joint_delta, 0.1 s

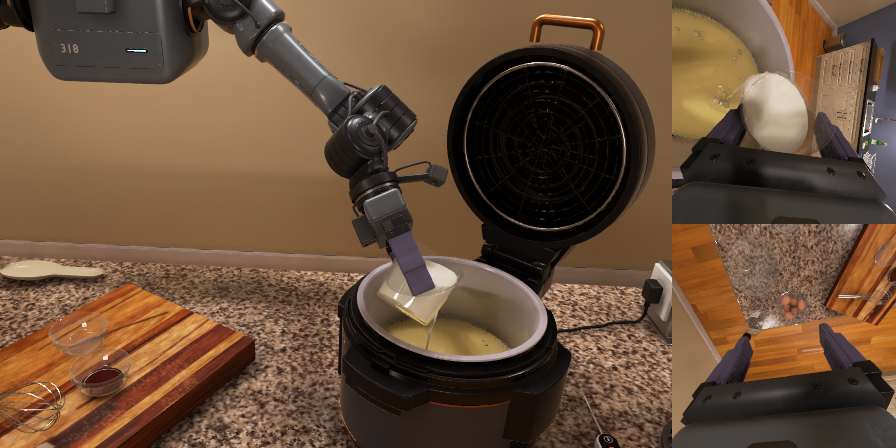R joints 137 -11 128 79 74 50 -150, 541 -374 516, 0 0 -100, 0 100 0, 94. L joints 19 49 3 89 -50 -61 -35, 596 591 280, 58 43 -70, 79 -7 61, 87. Torso joints 641. Camera 1234 510 669, -90 -4 -43, -5 100 3

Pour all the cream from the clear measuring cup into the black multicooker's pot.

R500500500499500500501500 L493496498496542502514495
